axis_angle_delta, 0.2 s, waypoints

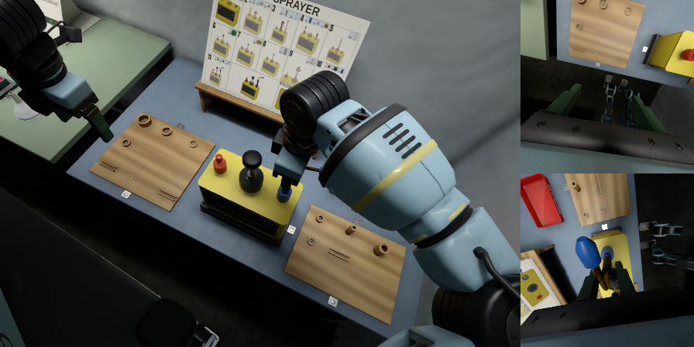R 485 -155 290, 0 0 -100, -100 -7 0, 29. L 349 226 340, -1 1 -100, 7 -100 -1, 90. Base. Camera 222 -203 769, 43 19 -88, 49 -87 6

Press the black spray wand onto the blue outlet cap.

right position: 0.0 0.0 0.5; rotation: 0.25 0.97 0.01 0.3
base: 0.0 0.0 0.0
